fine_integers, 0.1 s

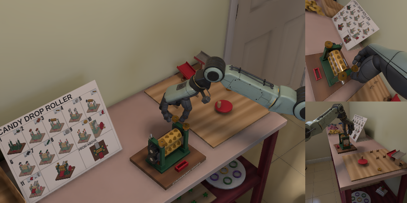R 594 316 170, 0 -1 -100, 87 49 0, 28, tips 19 33 148, 31 80 150, 9 80 150, -13 48 80. Base. Camera -197 1321 1358, 51 -56 -66, -74 -67 0
59441,31618,17047,15782,27098,-109,2788,1934,3269,14812,3073,7980,15015,851,7954,15029,-1344,4843,7969,0,0,0

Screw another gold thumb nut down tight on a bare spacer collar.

59545,31618,17018,12426,28838,-75,2795,1952,3280,14814,3141,7982,15031,844,7958,15025,-1344,4862,7924,-2,0,3
